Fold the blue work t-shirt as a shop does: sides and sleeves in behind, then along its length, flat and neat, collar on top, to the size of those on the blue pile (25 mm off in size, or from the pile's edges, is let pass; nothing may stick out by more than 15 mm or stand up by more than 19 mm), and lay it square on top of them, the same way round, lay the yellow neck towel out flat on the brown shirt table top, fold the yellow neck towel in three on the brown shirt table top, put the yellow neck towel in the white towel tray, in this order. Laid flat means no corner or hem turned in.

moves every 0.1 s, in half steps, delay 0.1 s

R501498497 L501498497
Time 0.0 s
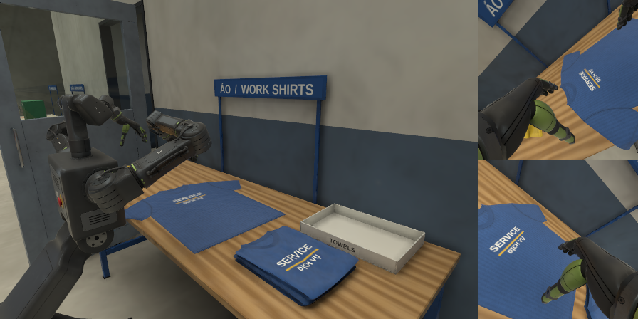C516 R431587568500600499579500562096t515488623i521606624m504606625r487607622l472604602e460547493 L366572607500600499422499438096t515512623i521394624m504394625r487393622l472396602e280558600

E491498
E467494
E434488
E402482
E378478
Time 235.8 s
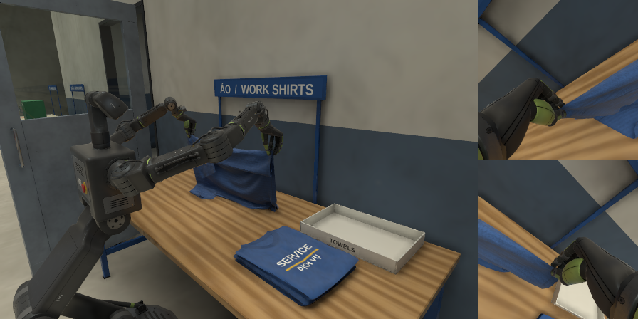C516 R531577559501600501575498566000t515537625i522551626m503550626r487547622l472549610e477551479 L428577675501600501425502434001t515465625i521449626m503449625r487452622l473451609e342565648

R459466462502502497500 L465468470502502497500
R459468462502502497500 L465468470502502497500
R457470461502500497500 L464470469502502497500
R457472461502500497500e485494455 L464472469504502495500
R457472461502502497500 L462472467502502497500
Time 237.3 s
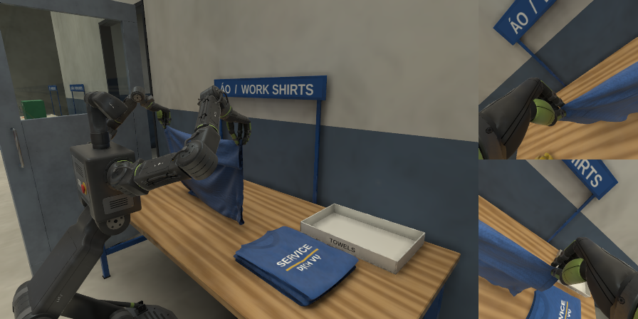C516 R496558529512599509577485562000t515537625i522551626m503550626r487547622l472549610e466553444 L398558649512599509423515438001t515465625i521449626m503449625r487452622l473451609e317562646

R457486464501502498500 L461484466501502498500
R464486469501502498500 L466488473501500498500
R472490478501500498500 L475490480501500498500
R481494485 L483492486
R491496493
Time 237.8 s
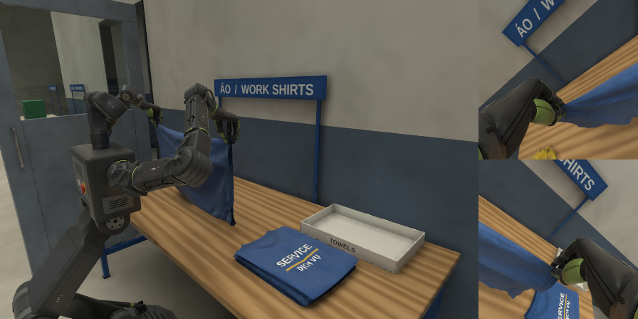C516 R487555521514598511577482561000t515537625i522551626m503550626r487547622l472549610e463555438 L390555642514598511423518438001t515465625i521449626m503449625r487452622l473451609e311562644

hold
R500498500 L500500500
hold
hold
hold
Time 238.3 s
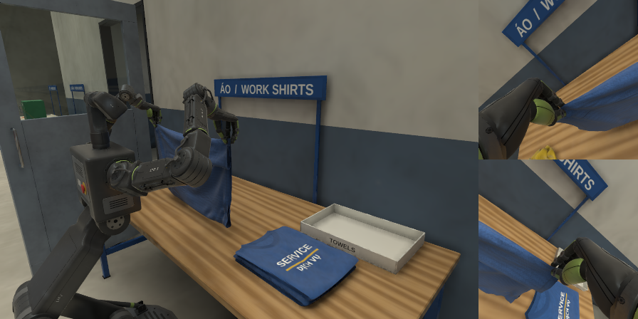C516 R486555520513598511577483561000t515537625i522551626m503550626r487547622l472549610e463556438 L389555642514598511423517438001t515465625i521449626m503449625r487452622l473451609e311562644

hold
R500494500 L498494499
R500484500e498484499 L498484499e496484499
R498470499e497470498 L498470499e494468498
R498458499e498460499 L497456500e500460500
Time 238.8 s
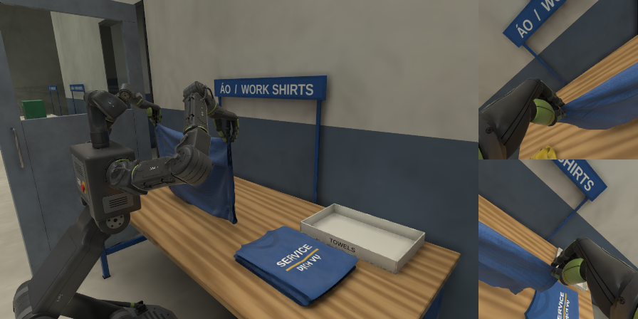C516 R486553520514598511577483561000t515537625i522551626m503550626r487547622l472549610e463554438 L389553642514599511423517438001t515465625i521449626m503449625r487452622l473451609e311561644

R498448499e500456503 L499448502e506456502
R500450500e500456503 L500450500e504456501
R500458500e500462500 L498458499e500460500
R498464499e501464498 L498462499e498464499
R497462498e501464498 L498462499e497462500
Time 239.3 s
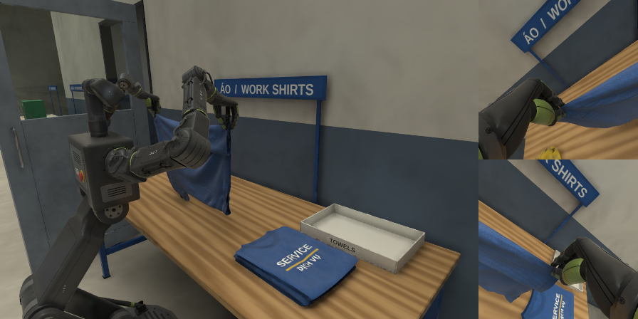C516 R486541520513598511577483561000t515537625i522551626m503550626r487547622l472549610e462543438 L389540642514599511423517438001t515465625i521449626m503449625r487452622l473451609e311550644

R498458499e501460498 L498458499e500458500
R498454499e498456499 L498454499e500458500
R498456499e498460499 L498456499e500460500
R498460499e500464500 L498462499e500464500
R498464499e501466498 L498464499e499466502
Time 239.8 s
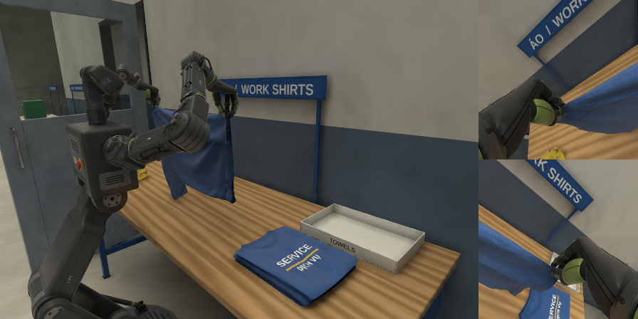C516 R486529520513598511577483561000t515537625i522551626m503550626r487547622l472549610e462532438 L389529642514599511423517438001t515465625i521449626m503449625r487452622l473451609e311538644

R498468499e499466494 L497468498e494466501
R498478496e498474493 L497476498e491472498
R498490496
R497496498
hold
